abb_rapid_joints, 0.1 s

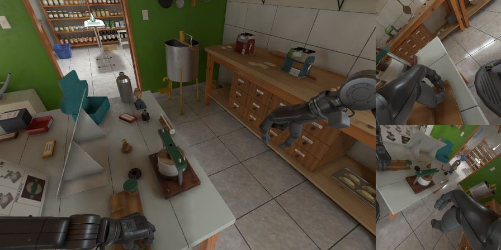R joints 66 75 -49 113 96 -72 -9, 419 -299 314, 1 0 -100, 71 70 1, 29, tips 15 25 125, 24 69 126, 6 69 125, -10 40 66, -21 39 59. L joints 76 53 -121 124 33 -28 33, 294 117 28, 0 0 -100, -41 91 0, 20, tips 15 -29 124, 24 -64 126, 6 -64 125, -10 -40 63, -21 -40 57. Torso joints 360. Base. Camera 80 -9 665, 78 -8 -62, -10 -99 0
T_ROB_R: MoveAbsJ [66.4,74.6,-49.1,112.6,96.4,-71.8,-8.8], vmax, fine, tool0;
T_ROB_R: g_MoveTo 29.1;
T_ROB_R: Set_thumb [14.9,24.8,124.8];
T_ROB_R: Set_index [24.0,68.6,125.7];
T_ROB_R: Set_middle [6.3,69.2,125.0];
T_ROB_R: Set_ring [-9.6,40.2,65.6];
T_ROB_R: Set_little [-21.5,39.3,59.3];
T_ROB_L: MoveAbsJ [75.5,53.1,-121.1,123.8,32.9,-27.6,33.3], vmax, fine, tool0;
T_ROB_L: g_MoveTo 19.9;
T_ROB_L: Set_thumb [14.7,-29.2,124.2];
T_ROB_L: Set_index [23.8,-64.4,125.6];
T_ROB_L: Set_middle [6.2,-63.7,124.9];
T_ROB_L: Set_ring [-9.6,-40.2,62.9];
T_ROB_L: Set_little [-21.1,-39.5,56.5];
Set_torso [359.9];
Set_base [0.0,0.0,0.0];

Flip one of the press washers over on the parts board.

T_ROB_R: Set_thumb [14.7,24.8,124.8];
T_ROB_R: Set_middle [6.3,69.3,124.9];
T_ROB_R: Set_little [-21.3,39.3,59.4];
T_ROB_L: g_MoveTo 4.9;
T_ROB_L: Set_thumb [15.0,-33.8,123.1];
T_ROB_L: Set_index [23.6,-61.9,124.8];
T_ROB_L: Set_middle [6.2,-61.9,124.3];
T_ROB_L: Set_ring [-9.7,-40.3,61.6];
T_ROB_L: Set_little [-21.1,-40.5,55.0];
Set_base [-0.1,0.1,0.0];
